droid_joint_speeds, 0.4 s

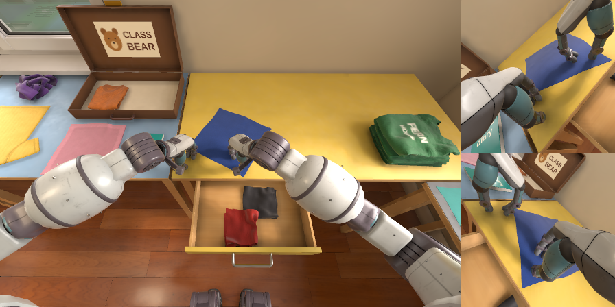R joints 43 34 -47 122 18 -73 32, 568 -30 761, 2 1 -100, 90 44 3, 27, tips 21 35 153, 30 81 155, 6 82 154. L joints 42 52 -45 125 26 -63 38, 566 166 761, 1 -1 -100, -94 35 -1, 28, tips 21 -34 153, 30 -83 155, 6 -82 155. Torso joints 465. Base. Head 0 58. Camera 193 0 1410, 53 0 -85, 0 -100 0

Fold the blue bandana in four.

[-0.04, 0.02, 0.00, 0.06, -0.03, -0.01, 0.02, 0.75, 0.000, 0.000, 0.000, 0.000, 0.000, 0.000, 0.000, 0.000, 0.000, -0.05, 0.02, 0.00, 0.06, -0.05, -0.01, 0.04, 0.76, 0.000, 0.000, 0.000, 0.000, 0.000, 0.000, 0.000, 0.000, 0.000, 0.000, 0.000, 0.000, 0.000, 0.00, 0.00]
